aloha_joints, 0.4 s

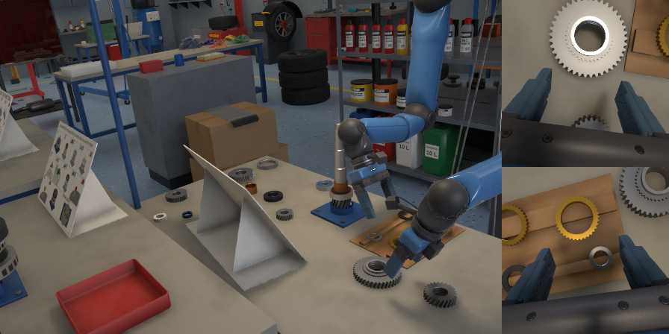R joints -3 3 101 29 -100 102, 457 -92 98, 3 48 -88, 100 -6 0, 78. L joints -5 26 64 27 -88 94, 589 74 68, -1 -45 -89, -100 0 1, 78. Torso joints 709. Base. Camera 1334 626 695, -51 -78 -37, -81 58 -11
[-0.079, 0.460, 1.110, 0.469, -1.540, 1.644, 0.83, -0.047, 0.050, 1.766, 0.501, -1.739, 1.779, 0.83, 0.709, 0.000, 0.000, 0.000]

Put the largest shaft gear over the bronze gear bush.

[-0.087, 0.461, 1.078, 0.471, -1.502, 1.634, 0.83, -0.065, 0.308, 1.404, 0.478, -1.651, 1.712, 0.83, 0.709, 0.000, 0.000, 0.000]
